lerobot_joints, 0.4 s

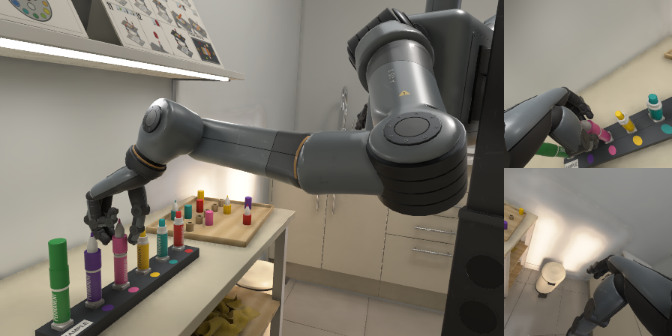R joints 48 146 -79 130 -48 22 159, 379 -424 282, 0 -1 -100, 100 -1 0, 96, tips 17 -13 122, 29 106 123, 6 107 125, -18 107 121. L joints -42 45 25 126 33 -61 38, 345 550 119, -1 -1 -100, -84 -55 2, 28, tips 17 -24 123, 26 -69 124, 6 -69 125, -13 -41 66. Torso joints 685. Base. Camera -230 813 358, 69 -70 -18, -71 -71 4
{"right_j1.pos": 47.7, "right_j2.pos": 146.5, "right_j3.pos": -78.6, "right_j4.pos": 129.9, "right_j5.pos": -48.4, "right_j6.pos": 21.7, "right_j7.pos": 158.6, "right_grip.pos": 100, "right_thumb_x.pos": 16.8, "right_thumb_y.pos": -12.7, "right_thumb_z.pos": 121.9, "right_index_x.pos": 29.1, "right_index_y.pos": 106.0, "right_index_z.pos": 123.5, "right_middle_x.pos": 5.6, "right_middle_y.pos": 107.0, "right_middle_z.pos": 124.6, "right_ring_x.pos": -18.0, "right_ring_y.pos": 106.8, "right_ring_z.pos": 121.1, "left_j1.pos": -41.7, "left_j2.pos": 45.5, "left_j3.pos": 24.8, "left_j4.pos": 126.0, "left_j5.pos": 33.1, "left_j6.pos": -61.3, "left_j7.pos": 37.9, "left_grip.pos": 30, "left_thumb_x.pos": 16.8, "left_thumb_y.pos": -24.4, "left_thumb_z.pos": 123.2, "left_index_x.pos": 25.6, "left_index_y.pos": -69.4, "left_index_z.pos": 124.3, "left_middle_x.pos": 5.6, "left_middle_y.pos": -69.2, "left_middle_z.pos": 124.8, "left_ring_x.pos": -13.2, "left_ring_y.pos": -40.6, "left_ring_z.pos": 65.8, "t1.pos": 685.4, "forward.pos": 0.0, "left.pos": 0.0, "turn_left.pos": 0.0}

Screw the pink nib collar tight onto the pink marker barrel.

{"right_j1.pos": 47.7, "right_j2.pos": 146.5, "right_j3.pos": -78.7, "right_j4.pos": 129.9, "right_j5.pos": -48.4, "right_j6.pos": 21.7, "right_j7.pos": 158.5, "right_grip.pos": 100, "right_thumb_x.pos": 16.8, "right_thumb_y.pos": -12.7, "right_thumb_z.pos": 121.9, "right_index_x.pos": 29.1, "right_index_y.pos": 105.9, "right_index_z.pos": 123.5, "right_middle_x.pos": 5.6, "right_middle_y.pos": 107.0, "right_middle_z.pos": 124.6, "right_ring_x.pos": -18.0, "right_ring_y.pos": 106.8, "right_ring_z.pos": 121.1, "left_j1.pos": -24.9, "left_j2.pos": 38.7, "left_j3.pos": 13.8, "left_j4.pos": 123.1, "left_j5.pos": 6.2, "left_j6.pos": -94.3, "left_j7.pos": 78.8, "left_grip.pos": 30, "left_thumb_x.pos": 16.8, "left_thumb_y.pos": -24.4, "left_thumb_z.pos": 123.2, "left_index_x.pos": 25.3, "left_index_y.pos": -68.8, "left_index_z.pos": 124.3, "left_middle_x.pos": 5.6, "left_middle_y.pos": -69.0, "left_middle_z.pos": 124.7, "left_ring_x.pos": -13.1, "left_ring_y.pos": -40.5, "left_ring_z.pos": 67.0, "t1.pos": 685.2, "forward.pos": -0.1, "left.pos": 0.3, "turn_left.pos": 0.0}
